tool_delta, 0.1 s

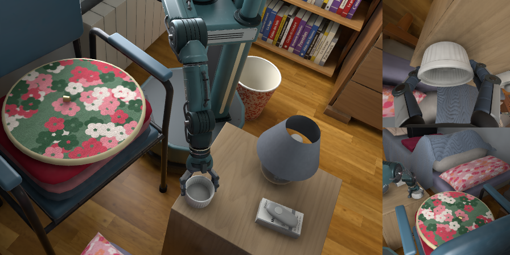R 153 935 504, 12 90 -42, 96 0 27, 80, tips 0 -49 122, 10 44 123, -10 46 123. Camera 1468, 11 78 61, 99 -14 0

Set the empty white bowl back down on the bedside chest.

R500500500500500500509t500495500i500505500m500505500
